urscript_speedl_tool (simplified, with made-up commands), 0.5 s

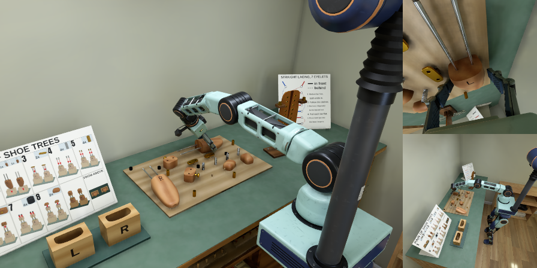R 51 772 1370, 39 82 42, -59 -13 80, 96. Base. Camera 811, 1 47 88, 100 -3 0

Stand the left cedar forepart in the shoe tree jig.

speedl(in_tool([0.000, 0.002, 0.000, 0.00, 0.00, 0.00]), a=5)
rq_move(181)
set_base([0.000, 0.000, 0.000])
